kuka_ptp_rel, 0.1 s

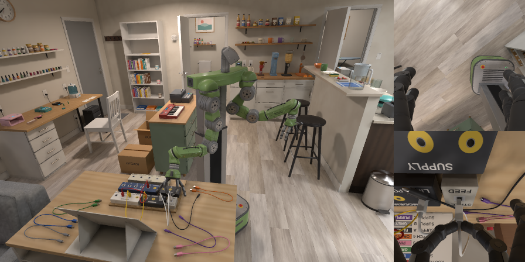R joints 87 -17 22 104 53 -91 -103, 207 -618 867, 44 -48 -76, 72 69 -1, 126, tips 18 -99 132, 18 82 143, -18 8 144, -18 -10 143. L joints 34 -40 96 62 75 -165 132, 362 385 990, 0 0 -100, 0 -100 0, 126, tips 18 74 147, 18 -74 147, -18 -74 147, -18 74 147. Torso joints 735. Base. Camera 1136 -1109 1775, -72 55 -43, 62 79 -4

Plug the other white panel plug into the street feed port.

R: PTP_REL {A1 0.02, A2 0.03, A3 -0.14, A4 -0.12, A5 -0.07, A6 0.26, A7 -0.22}
